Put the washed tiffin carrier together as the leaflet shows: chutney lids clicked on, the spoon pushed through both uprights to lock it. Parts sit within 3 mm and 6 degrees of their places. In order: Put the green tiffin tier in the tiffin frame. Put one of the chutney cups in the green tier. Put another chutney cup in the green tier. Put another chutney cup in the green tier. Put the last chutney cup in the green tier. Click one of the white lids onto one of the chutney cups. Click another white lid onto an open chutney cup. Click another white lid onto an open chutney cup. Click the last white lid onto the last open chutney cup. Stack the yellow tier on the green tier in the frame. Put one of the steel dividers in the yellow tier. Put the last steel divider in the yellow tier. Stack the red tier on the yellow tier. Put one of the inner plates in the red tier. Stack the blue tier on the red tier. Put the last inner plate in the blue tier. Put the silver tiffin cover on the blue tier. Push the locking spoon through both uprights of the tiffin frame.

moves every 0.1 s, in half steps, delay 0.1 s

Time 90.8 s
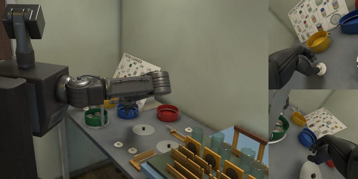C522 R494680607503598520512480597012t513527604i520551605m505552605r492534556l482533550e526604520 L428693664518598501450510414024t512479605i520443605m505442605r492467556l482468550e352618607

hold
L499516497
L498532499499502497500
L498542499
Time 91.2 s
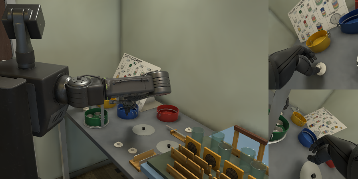C522 R494680607503598520512480597012t513527604i520551605m505552605r492534556l482533550e526604520 L428694664518598501449510414024t512479605i520443605m505442605r492467556l482468550e352618607

L498536499
L499522497
hold
hold
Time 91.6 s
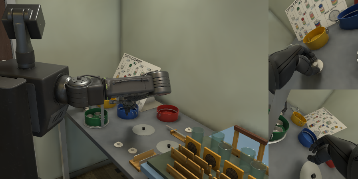C522 R494680607503598520512480597012t513527604i520551605m505552605r492534556l482533550e526604520 L429700664519598500449511415024t512479605i520443605m505442605r492467556l482468550e354623606

hold
Lt501501500
Lt501496500i500503500m500503500
Lt501494500i500505500m500505500
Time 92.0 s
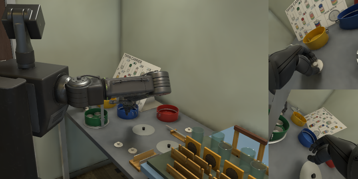C522 R494680607503598520512480597012t513527604i520551605m505552605r492534556l482533550e526604520 L429700664519598501449511415024t512479605i520443605m505442605r492467556l482468550e354623606

Lm500505500
Lt500495500i500505500m500505500
Lt500495500i500505500m500505500
Lt500495500i500501500m500500499
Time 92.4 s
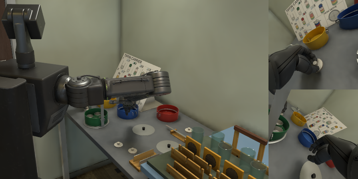C522 R494680607503598520512480597012t513527604i520551605m505552605r492534556l482533550e526604520 L429700664519598501449511415013t513473605i520448606m505447606r492467556l482468550e354623606

Lt500495500i500499500m500499500
Lt500498499i500502499m500501499
Lt500496498i499505499m500504499r500500499l500499499
L498500499i499506499m500505499r500500498l500499498
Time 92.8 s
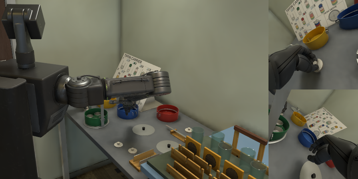C522 R494680607503598520512480597012t513527604i520551605m505552605r492534556l482533550e526604520 L429700664519598501449511415009t513470605i520448605m505448605r492467556l482468550e354623606

L498494496t500496499i499504499r500500497
L495470488m500502500l500500498
L491444472500498500500r500500498
L485426443500496500500t501494498r500499498
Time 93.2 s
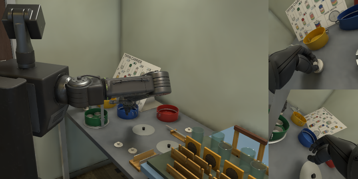C522 R494680607503598520512480597012t513527604i520551605m505552605r492534556l482533550e526604520 L428697663519598501449511415008t512471605i520451605m505450605r492467553l482467547e353622606

R497498498 L478422414500494500500e426462501
Re501508503 L477422396500494500500e426462496
L480424387500494500500e432464493
L490438381500494500500
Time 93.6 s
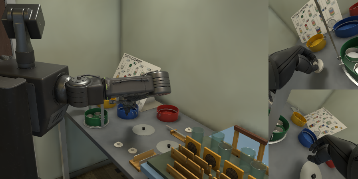C522 R494680607503598520512480597012t513527604i520551605m505552605r492534556l482533550e526604520 L425684649519598502452511413008t513470604i520450605m505449606r492466551l482467547e340616606

L508454375497492501500
L530480376497492501500
L549502380497492501500e549522507
L568518391498494499500e576530509
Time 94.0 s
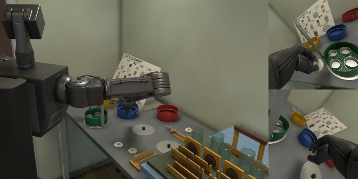C522 R494680607503598520512480597012t513527604i520551605m505552605r492534556l482533550e526605520 L427677628519598503457511411008t513470604i520450605m505449606r492466551l482467547e335615605

L579526407500494500500
L588524444
L590518480t500496499m500503498l501499499
L586508515500498500500e585510496
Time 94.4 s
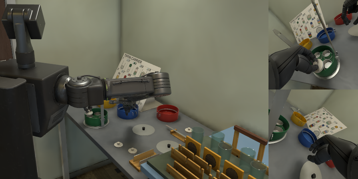C522 R494680607503598520512480597012t513527604i520551605m505552605r492534556l482533550e526605520 L442681614519598503460511409008t513470604i520450605m505449606r492466551l482467547e349621606

L576504532e575500495
L563498539
L549498535
L530496524
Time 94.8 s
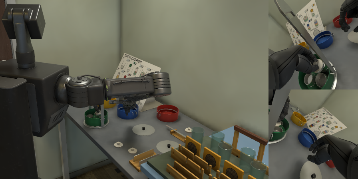C522 R494680607503598520512480597012t513527604i520551605m505552605r492534556l482533550e526605520 L455683620518598503460510409008t513471604i520450605m506450605r492466551l482466546e363622605

hold
hold
hold
hold
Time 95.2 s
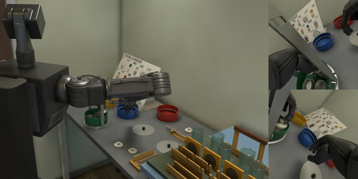C522 R494680607503598520512480597012t513527604i520551605m505552605r492534556l482533550e526605520 L458682622519598503460511409008t513471604i520450605m506450605r492466551l482466546e367622605

hold
hold
L496500500
hold
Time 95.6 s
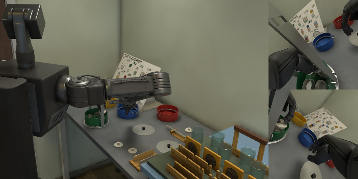C522 R494680607503598520512480597012t513527604i520551605m505552605r492534556l482533550e526605520 L458682622519598503460511409008t513471604i520450605m506450605r492466551l482466546e367622605

hold
hold
L498510503494500503500
L500520507487500506500
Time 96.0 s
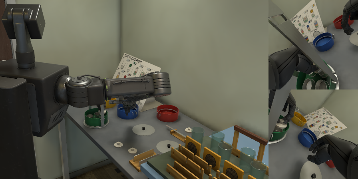C522 R494680607503598520512480597012t513527604i520551605m505552605r492534556l482533550e526605520 L458683622519598503460511409008t513471604i520450605m506450605r492466551l482466546e367622605

L500524507484500507500
L500522507485500505500
L500520504489500503500
L498518503492500502500
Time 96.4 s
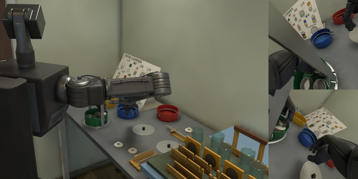C522 R494680607503598520512480597012t513527604i520551605m505552605r492534556l482533550e526605520 L458687623515599494460501408008t513471604i520450605m506450605r492466551l482466546e368623604

L497516501
L497516498
L498512496
L497508494
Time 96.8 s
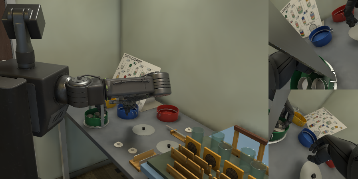C522 R494680607503598520512480597012t513527604i520551605m505552605r492534556l482533550e526605520 L458690623514599492460498408008t513471604i520450605m506450605r492466551l482466546e369624604

L495504493
L493502492
L494502494506500497500
L496502495512500495500e500502500
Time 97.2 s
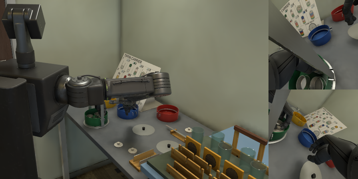C522 R494680607503598520512480597012t513527604i520551605m505552605r492534556l482533550e526605520 L458691622514599492460498408008t513471604i520450605m506450605r492466551l482466546e369625604

L498504496517500494500t501495499i500502500m500502500
L498504496518500492500
hold
hold
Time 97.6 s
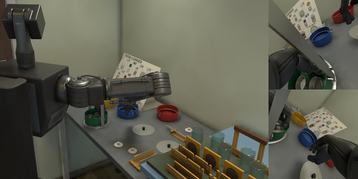C522 R494680607503598520512480597012t513527604i520551605m505552605r492534556l482533550e526605520 L458692622518598502460509409008t513471605i520450606m506450605r492466551l482466546e368626603

hold
hold
L498508499
L498516499
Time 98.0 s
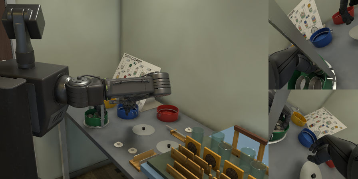C522 R494680607503598520512480597012t513527604i520551605m505552605r492534556l482533550e526605520 L458692622519598503460510409008t513471605i520450606m506450605r492466551l482466546e368627603

L498524499
L497528501
L497528501
L499526502
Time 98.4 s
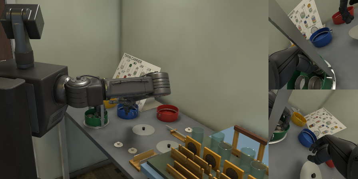C522 R494680607503598520512479597012t513527604i520551605m505552605r492534556l482533550e526605520 L457692622519598503460511409008t513469604i520449606m506449605r492466551l482466546e368628603

L499520502
L499512502
L499504502
L497498501
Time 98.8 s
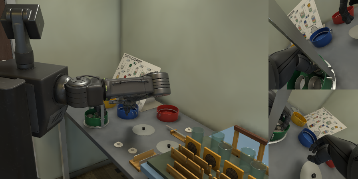C522 R494680607503598520512480597012t513527604i520551605m505552605r492534556l482533550e526605520 L458692622519598503460510409008t513470604i520449606m506449605r492466551l482466546e368628603

hold
L498498499
hold
hold
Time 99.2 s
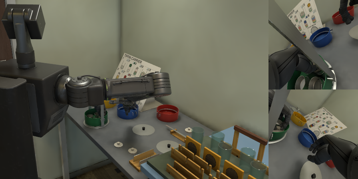C522 R494680607502598520512480597012t513527604i520551605m505552605r492534556l482533550e526605520 L458692622518598503460510409008t513470605i520450606m506450605r492466551l482466546e368627603

hold
Rt500496500i500504500m500504500 Lt500496499i499502499m500501499
Rt500494500i500507500m500506500 Lt500499500i500501500m500501500
Lt500501500i500499500m500499500
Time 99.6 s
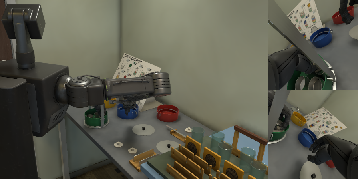C522 R494680607503598520512480597016t513525604i520553605m505554605r492534556l482533550e526605520 L458692622519598503460510409008t513470605i520450606m506450605r492466551l482466546e368627603

Li500498500m500499500
Lt500502500i500498500m500498500
Lt500503500i500497500m500497500
Lt500505500i500496500m500496500
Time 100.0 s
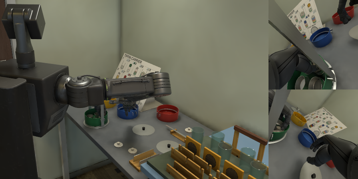C522 R494680607503598520512480597024t513521604i520558605m505558605r492534556l482533550e526605520 L458692622519598503460510409011t513472605i520448606m506448605r492466551l482466546e368627603

Lt500506500
Lm500499500
Lt500505500
R503498499500502500500 L497496498
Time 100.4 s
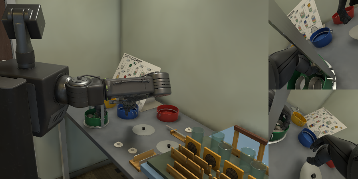C522 R494680607503598520512480597025t512521604i520558605m505558605r492534556l482533550e526605520 L458692622519598503460510409019t513476604i520444606m506445605r492466551l482466546e368627603

R527500497500508500500 L497474498e499482506
R556502495497516501500 L490450494t500501500e491468511
R589504494497526501500 L467442476t500498500r500500502l500500501e470464515
R611504492497532501500 L439450458i500501500l500501502
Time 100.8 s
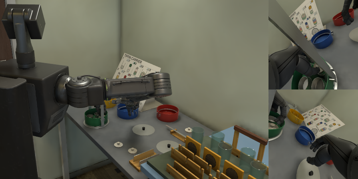C522 R500681607503598519518481596025t512521604i520558605m505558605r492534556l482533550e526605518 L457687622519598503460510409021t513479604i520444606m506445605r492466551l482466546e367625604

R622504492497536501500e507508472 L416462442r500500503l500501503
R627504493496538502500 L401466440500500500500
R627504493496538502500 L400450454503502502500r500500502
R630506492497538501500 L407430474504504505500l500500501e416452505
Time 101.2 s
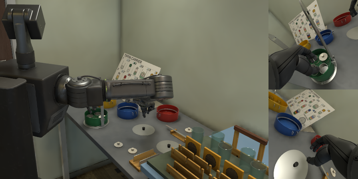C522 R522682606505599516539483591025t512521604i520558605m505558605r492534556l482533550e528606513 L443680613519598504460511409019t513476604i520445606m506445605r492466554l482467549e355621606

R630504492496538500500 L418408494506506506500e420434502
R630504492496538500500 L427398506508506507500e428410500
R629504494496536500500 L430390513508506507500
R629504494497536501500 L432390514508506507500e426406485
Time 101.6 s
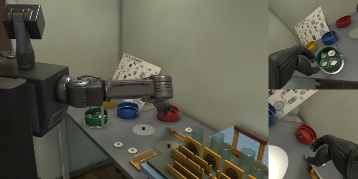C522 R545683605507599512558486580025t512521604i520558605m505558605r492534556l482533550e528606514 L429664612517598508457514411019t513477604i520445606m506445605r492466555l482467550e341611607

R627504493497538501500 L432390514508506507500e423416477
R625504492497538501500e485524547 L432388514509506505500e421424468
R612510493496536500500 L432388514507506504500
R597518496496530500500 L434388515507506504500
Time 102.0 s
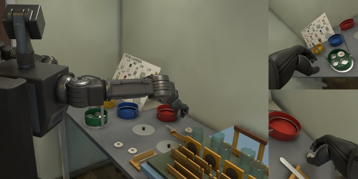C522 R568684603508599508575489565025t512521604i520558605m505558605r492534556l482533550e526608519 L417645615514598512453517413019t513477604i520445606m506445605r492466555l482467550e327596603

R567534497498520499500 L434392515508506507500
R538544499 L436396514508506507500
R515538497 L447416511
L462438506503504502500
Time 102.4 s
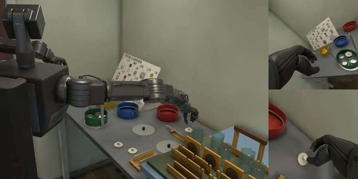C522 R580691603508600506582490557025t512521604i520558605m505558605r492534556l482533550e522615528 L406626617512598516450520416019t513477604i520445606m506445605r492466555l482467550e314588595

R498504499 L477464503
hold
hold
hold
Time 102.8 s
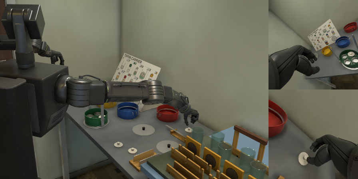C522 R580692603508599506582490557025t512521604i520558605m505558605r492534556l482533550e521618530 L403620618511598517448520417019t513477604i520445606m506445605r492466555l482467550e309587592

hold
R497516498
R496534495501502498500
R496544495
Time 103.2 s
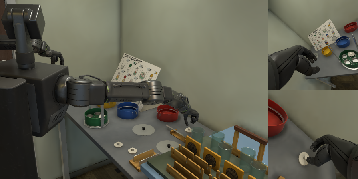C522 R580694603508599506582490557025t512521604i520558605m505558605r492534556l482533550e520618530 L403620618511598517449520417019t513477604i520445606m506445605r492466555l482467550e309586592

R498538496
R497522498
hold
hold
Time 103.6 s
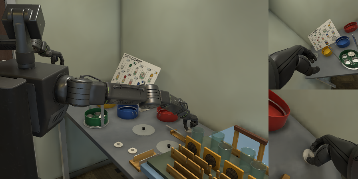C522 R580700603509599506582489556025t512521604i520558605m505558605r492534556l482533550e517624533 L403620618511598517449520417019t513477604i520445606m506445605r492466555l482467550e309586592

hold
hold
Rt500501500i500498500m500498500
Rt500504500i500496500m500496500
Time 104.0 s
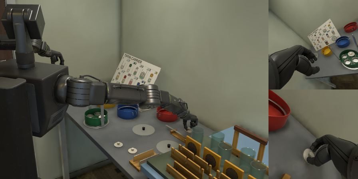C522 R580700602509599506582489556024t512521604i520558605m505558605r492534556l482533550e517624533 L403620618511598517449520417019t513477604i520445606m506445605r492466555l482467550e309587592

hold
Ri500496500m500496500
Rt500503500i500496500m500496500
Ri500496500m500496500
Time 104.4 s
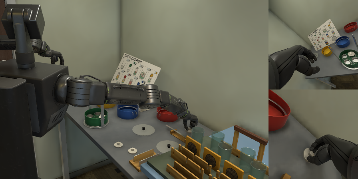C522 R580700603509599506582489556016t512525604i520554605m505553605r492534556l482533550e517624533 L403620618511598517449520417019t513477604i520445606m506445605r492466555l482467550e309587592

Rt500503500i500496500m500496500
Rt500503500i500496500m500498500
Rt500503500i500496500m500501500
Rt500504500i500499500
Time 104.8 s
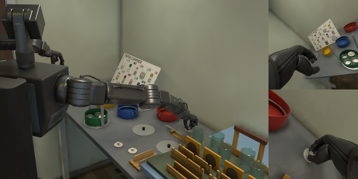C522 R580700603509599506582489556010t513527604i520549605m505550605r492534556l482533550e517624533 L403620618511598517449520417019t513477604i520445606m506445605r492466555l482467550e309587592

Rt500501500m500498500
Rt501503499i499498499m500497499r500500498l500500499
R497496498i499497499l500500498
R484476495t501504499i499496499m500497499r500500497
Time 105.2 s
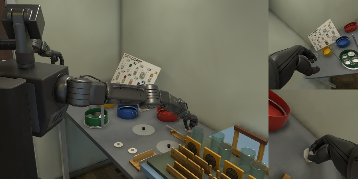C522 R580700603509599506582489556009t513528604i520549605m505550605r492534555l482533549e517624533 L403620618511598517449520417019t513477604i520445606m506445605r492466555l482467550e309587592

R465454493500498500500t500504499l500500498
R429450487500492500500r500500498e542426443
R397458482499484502500r500501498
R376468479499482502500
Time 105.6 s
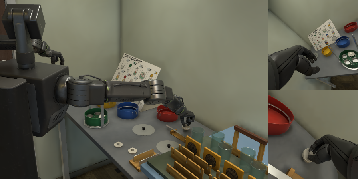C522 R573694602509599506581489558008t513528604i520548605m505549605r492534552l482533547e522616527 L403620618511598517448520417019t513477604i520445606m506445605r492466555l482467550e309586592

R369472479499480502500
R368472481500480500500
R368474481499480502500e511480460
R368474481499482502500e508482470
